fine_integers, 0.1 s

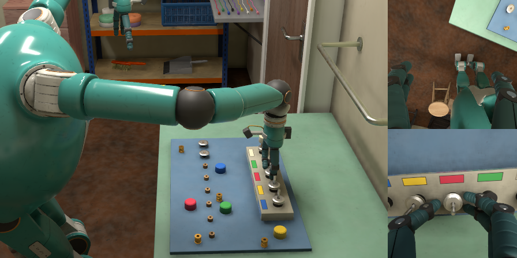R 606 -300 62, -1 0 -100, 31 95 -1, 36, tips 0 -28 145, 12 26 147, -12 26 147. L 323 207 313, 0 0 -100, 0 -100 0, 126, tips 0 75 145, 12 -74 147, -12 -74 147. Base. Camera -6 -1393 880, 29 82 -49, 94 -33 0
60647,-29978,6212,-4900,-30977,81,3637,0,-2775,14523,1151,2584,14680,-1152,2560,14673,32321,20688,31286,31415,3,-3,12610,0,7514,14544,1152,-7407,14654,-1151,-7408,14653,0,0,0

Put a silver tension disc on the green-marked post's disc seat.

60653,-29983,6253,-4901,-30979,79,4010,0,-2937,14518,1151,2821,14673,-1152,2782,14667,32326,20691,31286,31416,2,-3,12610,0,7514,14544,1152,-7407,14654,-1152,-7408,14653,-1,0,0
